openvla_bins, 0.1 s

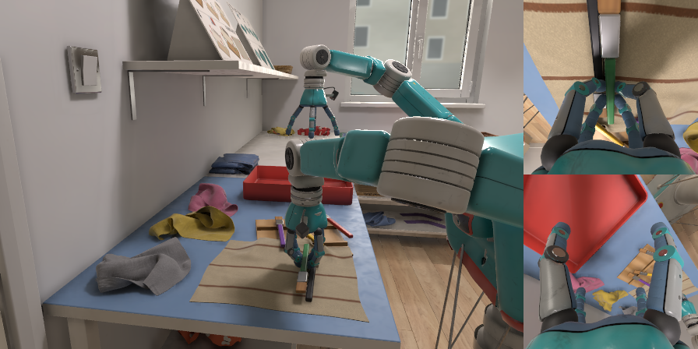R 153 -130 1102, 0 97 24, -17 24 -96, 126, tips 0 -73 123, 72 0 123, 0 72 123, -72 0 123. L 87 172 737, 1 95 30, -82 18 -54, 15, tips 0 13 123, 15 0 123, 0 -15 123, -14 0 122. Base. Camera 371, 0 -97 -24

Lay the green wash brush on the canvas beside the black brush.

128 128 128 128 128 128 255 128 128 128 128 128 128 128 128 128 128 128 128 128 128 128 128 128 128 1 128 129 129 129 128 129 128 127 129 127 128 129 128 128 128
